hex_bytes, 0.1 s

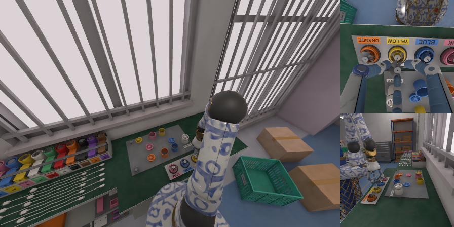R 185 701 438, 0 100 0, -100 0 7, 35, tips 0 -24 146, 23 13 146, -22 13 146. Base. Camera 1548, 0 63 77, 100 0 0

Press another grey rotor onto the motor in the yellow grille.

8067F380E7FB7EE824DBB800800800800800800800800800800800800
